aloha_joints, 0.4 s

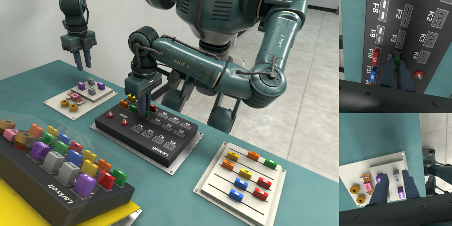R joints 94 81 -108 122 -97 79 -48, 349 -351 888, 0 0 -100, -100 0 0, 28. L joints 62 10 -73 95 63 -102 168, 406 -20 869, 0 0 -100, 100 0 0, 8. Torso joints 384. Base. Camera 815 303 1265, -68 -39 -61, -54 84 7
[1.089, 0.177, -1.277, 1.659, 1.102, -1.787, 2.926, 0.07, 1.649, 1.412, -1.877, 2.135, -1.685, 1.376, -0.837, 0.25, 0.384, 0.000, 0.000, 0.000]

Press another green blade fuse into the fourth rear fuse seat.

[1.058, 0.181, -1.298, 1.633, 1.069, -1.747, 2.903, 0.00, 1.648, 1.408, -1.878, 2.129, -1.683, 1.375, -0.839, 0.25, 0.383, 0.000, 0.000, 0.000]
